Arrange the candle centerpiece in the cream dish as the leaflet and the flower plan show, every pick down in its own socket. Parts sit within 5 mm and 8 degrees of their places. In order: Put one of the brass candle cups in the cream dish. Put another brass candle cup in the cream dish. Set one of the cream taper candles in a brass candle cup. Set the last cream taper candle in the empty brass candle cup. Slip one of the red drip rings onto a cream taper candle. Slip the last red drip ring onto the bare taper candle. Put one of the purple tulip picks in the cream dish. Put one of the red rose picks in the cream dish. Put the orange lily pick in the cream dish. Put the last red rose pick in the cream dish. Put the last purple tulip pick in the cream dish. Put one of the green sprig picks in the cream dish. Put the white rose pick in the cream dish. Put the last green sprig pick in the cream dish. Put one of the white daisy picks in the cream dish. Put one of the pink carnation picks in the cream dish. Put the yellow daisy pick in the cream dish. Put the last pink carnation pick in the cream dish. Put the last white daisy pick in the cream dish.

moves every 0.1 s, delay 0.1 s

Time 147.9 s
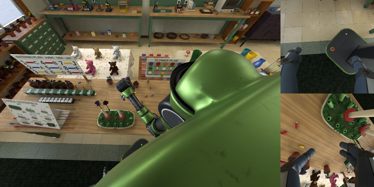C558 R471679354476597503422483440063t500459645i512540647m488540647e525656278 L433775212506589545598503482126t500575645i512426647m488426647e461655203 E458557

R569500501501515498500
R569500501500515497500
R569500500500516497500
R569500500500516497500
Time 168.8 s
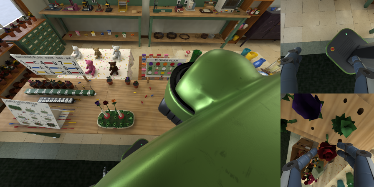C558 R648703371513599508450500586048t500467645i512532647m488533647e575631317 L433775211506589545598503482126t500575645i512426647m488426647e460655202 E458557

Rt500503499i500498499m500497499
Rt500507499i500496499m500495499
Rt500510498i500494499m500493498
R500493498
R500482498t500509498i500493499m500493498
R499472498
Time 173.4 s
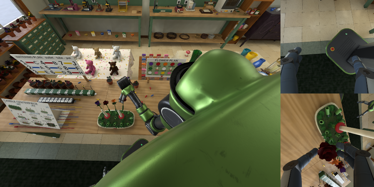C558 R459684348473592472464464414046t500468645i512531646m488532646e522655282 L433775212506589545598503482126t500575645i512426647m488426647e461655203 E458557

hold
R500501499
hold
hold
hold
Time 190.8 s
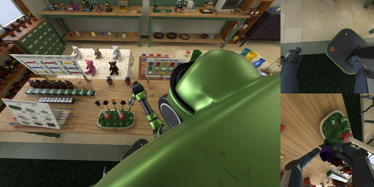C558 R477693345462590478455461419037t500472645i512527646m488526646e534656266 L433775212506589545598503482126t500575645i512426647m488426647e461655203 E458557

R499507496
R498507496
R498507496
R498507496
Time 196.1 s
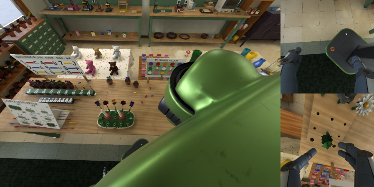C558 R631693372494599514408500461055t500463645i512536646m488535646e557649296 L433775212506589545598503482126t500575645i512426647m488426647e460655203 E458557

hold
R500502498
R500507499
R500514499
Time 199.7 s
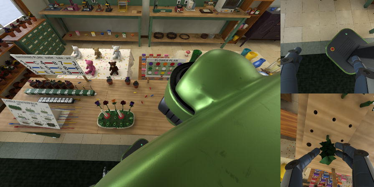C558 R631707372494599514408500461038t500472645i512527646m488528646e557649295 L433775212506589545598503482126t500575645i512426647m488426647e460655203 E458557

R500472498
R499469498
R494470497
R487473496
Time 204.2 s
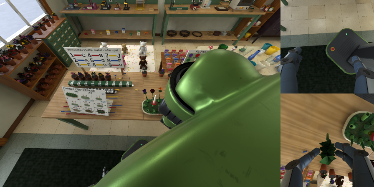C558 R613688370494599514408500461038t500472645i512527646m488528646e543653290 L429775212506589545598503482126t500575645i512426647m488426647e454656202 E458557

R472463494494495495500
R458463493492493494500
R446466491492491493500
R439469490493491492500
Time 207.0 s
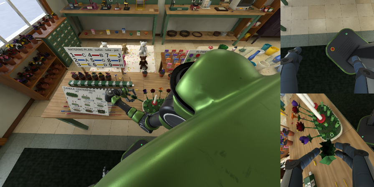C558 R479690357564576506464537414038t500472645i512527646m488528646e508653286 L431775212506589545598503482126t500575645i512426647m488426647e456656202 E458557

R504525494
R503512496499499500500
hold
hold
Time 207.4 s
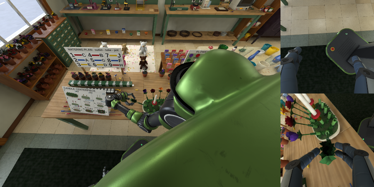C558 R478701355567574506467537413038t500472645i512527646m488528646e506653286 L431775212506589545598503482126t500575645i512426647m488426647e456656203 E458557

hold
hold
hold
R500500499
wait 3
R502501498501499500500
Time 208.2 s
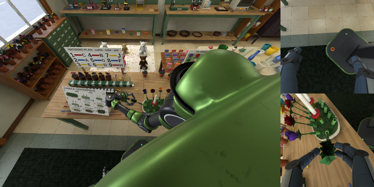C558 R478701355567574506468537413038t500472645i512527646m488528646e507653286 L431775212506589545598503482126t500575645i512426647m488426647e456656203 E458557

R504503498502499499500
R505504497502498499500
R505504497i500493499m500492498
R505504498
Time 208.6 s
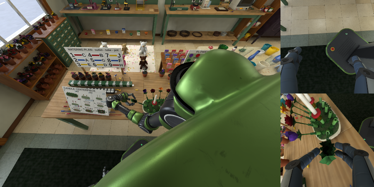C558 R479702355567574509469538413038t500472645i512527646m488528646e508653285 L431775212506589545598503482126t500575645i512426647m488426647e456656203 E458557

R505505498
R505505498
R506505498
R506505498
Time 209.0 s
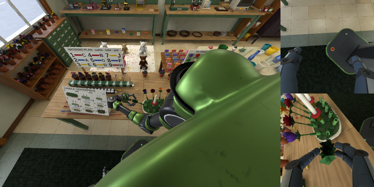C558 R481703355567573509470538413038t500472645i512527647m488528646e509654284 L431775212506589545598503482126t500575645i512426647m488426647e456656203 E458557

R506505498
R505505498
R505505498
R505505498
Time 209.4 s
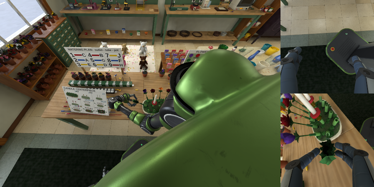C558 R483705355567573509470538413038t500472645i512527647m488528646e510654284 L431775212506589545598503482126t500575645i512426647m488426647e456656203 E458557

R506505498
R506505498
R506504498
R505504499
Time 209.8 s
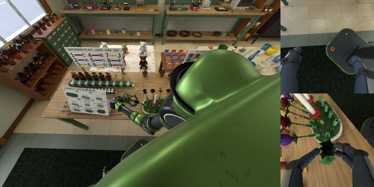C558 R485707355567573509470538413038t500472645i512527647m488528646e511654283 L431775212506589545598503482126t500575645i512426647m488426647e456656203 E458557

R505504499
hold
R502502498
hold
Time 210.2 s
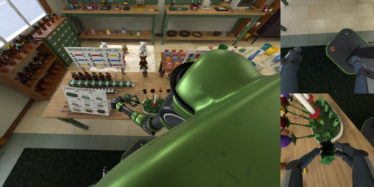C558 R487708355567573509470538413038t500472645i512527647m488528646e513655283 L431775212506589545598503482126t500575645i512426647m488426647e456656203 E458557

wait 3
R501501498
hold
hold
Rt500504499i500496499m500496499
Rt500500501i500499500m500500501
Rt500498500i500502500m500502500
Rt500497500i500503500m500503500
Rt500497500i500504500m500504500
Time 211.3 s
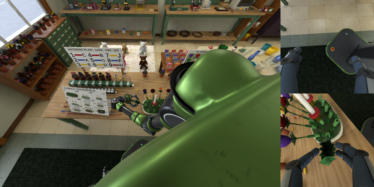C558 R487708355567573509470538413041t500470646i512528647m488529647e513655283 L431775212506589545598503482126t500575645i512426647m488426647e456656203 E458557

Rt500494500i500506500m500506500
hold
Rm500503500
hold
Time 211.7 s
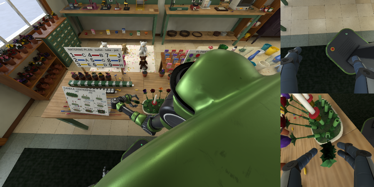C558 R487708355567573509470538413052t500465646i512534647m488535647e513655283 L431775212506589545598503482126t500575645i512426647m488426647e456656203 E458557

hold
R494495498
R484486499
R476477500501501501500
R474471502502503502500
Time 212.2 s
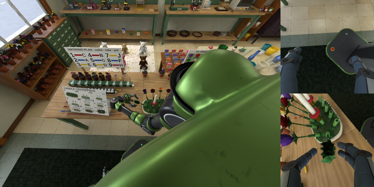C558 R482704355567574509469539413053t500464646i512535647m488535647e510654284 L430775212506589545598503482126t500575645i512426647m488426647e456656203 E458557

R482467506504507504500
R495462512506511506500
R512460519507515508500
R527461523508517510500
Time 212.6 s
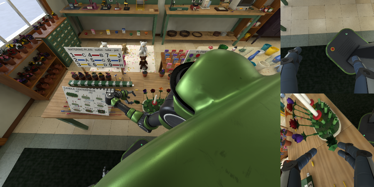C558 R479694358564577507460541418053t500464646i512535647m488535647e507653286 L431776212506589545598503482126t500575645i512426647m488426647e457656203 E458557

R539465525509518510500
R547471525509519510500
R550476525509519509500
R552481523509519509500
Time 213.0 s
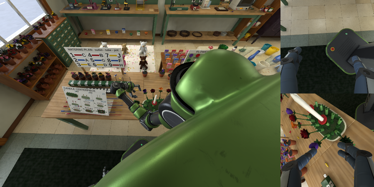C558 R491682367554584502438541433053t500464646i512535647m488535647e510653289 L431775212506589545598503482126t500575645i512426647m488426647e456656202 E458557

R553485522509519508500
R553488521509519508500
R553490520508520508500
R554492519508520508500
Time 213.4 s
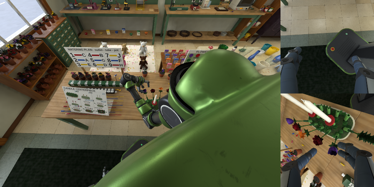C558 R509677375545589499421539454053t500464646i512535647m488535647e514653292 L431775212506589545598503482126t500575645i512426647m488426647e456656202 E458557

R554495518508520508500
R554497517508520508500
R554498517507520508500
R555500516507520508500
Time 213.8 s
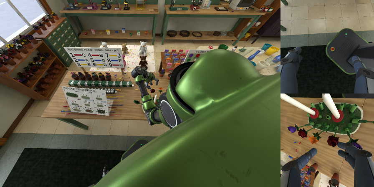C558 R528676382535594497408534478053t500464646i512535647m488535647e518653297 L430775212506589545598503482126t500575645i512426647m488426647e456656202 E458557

R556502515507520508500
R556505514507520507500
R557507513507521507500
R556510513506521507500
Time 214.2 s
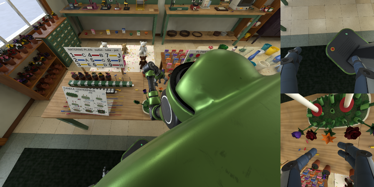C558 R549677388524597497403524506053t500464646i512535647m488535647e525651304 L430775212506589545598503482126t500575645i512426647m488426647e456656202 E458557

R556512512506521507500
R554513511506521507500
R552514509506521507500
R550513509506521507500
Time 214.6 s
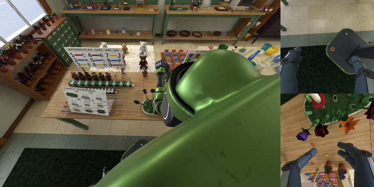C558 R565681393516599499406515529053t500464646i512535647m488535647e530648310 L430775212506589545598503482126t500575645i512426647m488426647e456656202 E458557

R547512509506521507500
R544509509505520507500
R540507509504519506500
R535503508503516505500
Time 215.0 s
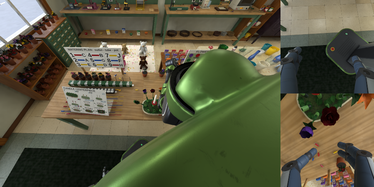C558 R581685396507600502415505552053t500464646i512535647m488535647e539644317 L430775212506589545598503482126t500575645i512426647m488426647e455656202 E458557

R525501505502511504500
R514500502
hold
R501499498
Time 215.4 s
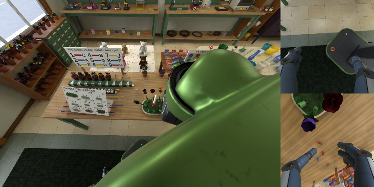C558 R589686399503600503422500562053t500464646i512535647m488535647e545639323 L430775212506589545598503482126t500575645i512426647m488426647e455656202 E458557

hold
hold
B500499500
B497496499
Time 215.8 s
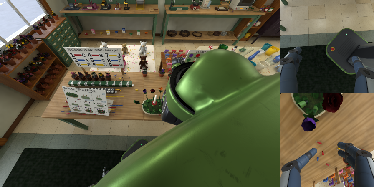C558 R589686399503600503422500562053t500464646i512535647m488535647e545639323 L430775212506589545598503482126t500575645i512426647m488426647e455656202 E458557

B492490496
B487482493
B482475491
B477468488
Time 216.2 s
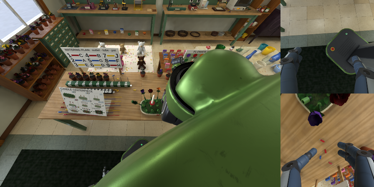C558 R591686399503600504422500562053t500464646i512535647m488535647e546639323 L432776212506589545598502482126t500575645i512426647m488426647e456656202 E458557

B472462486
B468456484
B465452482
B462449481
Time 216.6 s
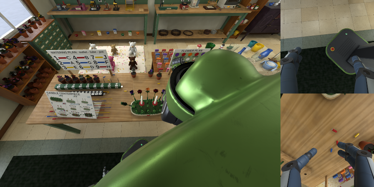C558 R590686399503600503422500562053t500464646i512535647m488535647e542639323 L431775212506589545598503482126t500575645i512426647m488426647e453656201 E458557

B460447480
B459445479
B459444478
B459444479
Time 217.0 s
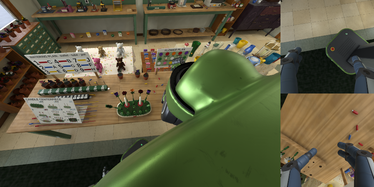C558 R590686399503600503422500562053t500464646i512535647m488535647e541639323 L430775212506589545598503482126t500575645i512426647m488426647e452656201 E458557

B460446480
B461448480
B464451481
B467456483
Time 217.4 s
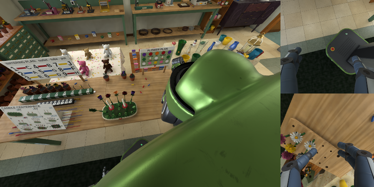C558 R589686399503600503422500562053t500464646i512535647m488535647e540639323 L430775211506589545598503482126t500575645i512426647m488426647e451656201 E458557

B471461486
B475466488
B480473490
B485480492
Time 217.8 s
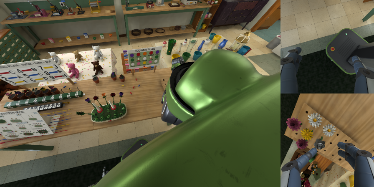C558 R588686399503600503422500562053t500464646i512535647m488535647e542639323 L429775212506589545598503482126t500575645i512426647m488426647e452656201 E458557

B491487495
B496494498
hold
hold
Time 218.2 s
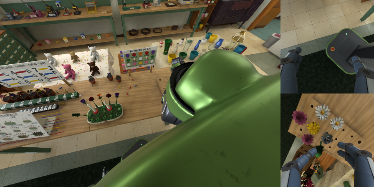C558 R588686399503600503422500562053t500464646i512535647m488535647e544639323 L429775212506589545598503482126t500575645i512426647m488426647e453656202 E458557

hold
hold
hold
R502496497t500496500i500504500m500504500
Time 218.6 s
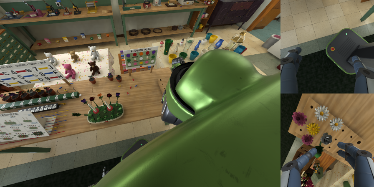C558 R590686399503600503422500562053t500464646i512535647m488535647e546639323 L430775212506589545598503482126t500575645i512426647m488426647e456656202 E458557

R500493497
R499504496i500504500
R499520496
R500532496t500499500
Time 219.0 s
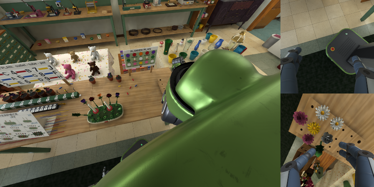C558 R589687399503600503422500562060t500461645i512539647m488538647e545639323 L430775212506589545598503482126t500575645i512426647m488426647e455656202 E458557

R501532496
R501522497
hold
hold
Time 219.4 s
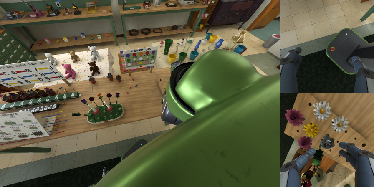C558 R590696398503600503422500562061t500460645i512539647m488538647e545640322 L430775212506589545598503482126t500575645i512426647m488426647e455656202 E458557

hold
hold
hold
hold
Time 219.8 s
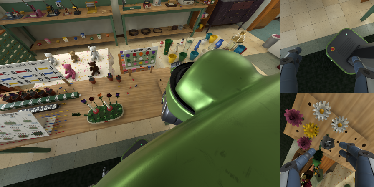C558 R590696398503600503422500562061t500460645i512539647m488538647e545640322 L430775212506589545598503482126t500575645i512426647m488426647e455656202 E458557

hold
R499499498
hold
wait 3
R500507496
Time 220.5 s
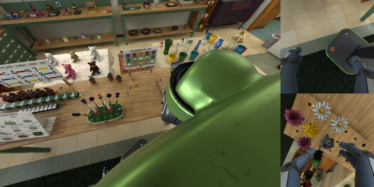C558 R589696398503600503422500562061t500460645i512539647m488538647e545640322 L430775212506589545598503482126t500575645i512426647m488426647e455656202 E458557

R500515495
R500521495
R500522496501500500500
R499522497
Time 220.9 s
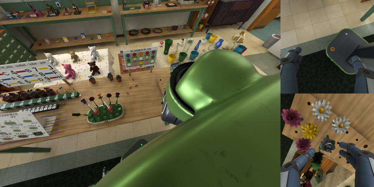C558 R589700398503600503422500562061t500460645i512539647m488538647e545640322 L430775212506589545598503482126t500575645i512426647m488426647e455656202 E458557

R499521497
R499514498
hold
R500501498
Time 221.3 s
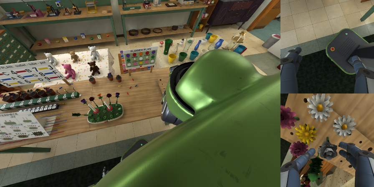C558 R589707398503600504422500562061t500460645i512539647m488538647e545640322 L430775212506589545598503482126t500575645i512426647m488426647e455656202 E458557

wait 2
Rt500505500i500495500m500495500
hold
Rt500505500i500495500m500495500
Rt500505500i500495500m500495500
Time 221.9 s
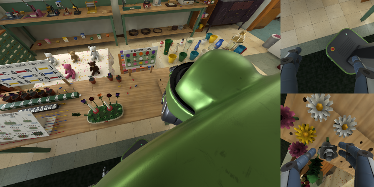C558 R589707398503600504422500562055t500463646i512536647m488536647e545640322 L430775212506589545598503482126t500575645i512426647m488426647e455656202 E458557

Rt500505500i500495500m500495500
Rt500505500i500495500m500495500
Rt500499500i500494500m500501500
Rt500503499i500498499m500498499
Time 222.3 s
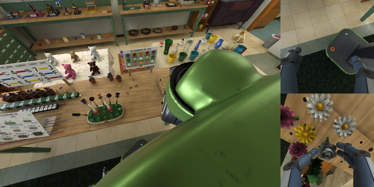C558 R589707398503600504422500562048t500467646i512531647m488532647e545640322 L430775212506589545598503482126t500575645i512426647m488426647e455656202 E458557

Rt500507498i500496499m500495499
Rt500512498i500495499m500493499
R500493497t500510498i500494499
R500482497i500493499m500493499
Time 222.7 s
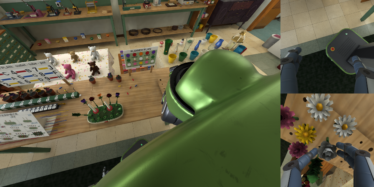C558 R589707398503600504422500562046t500469645i512531647m488532647e545640322 L430775212506589545598503482126t500575645i512426647m488426647e455656202 E458557

R499472498m500492498
R497466499502501500500
R488465501505501501500
R475467504511502503500
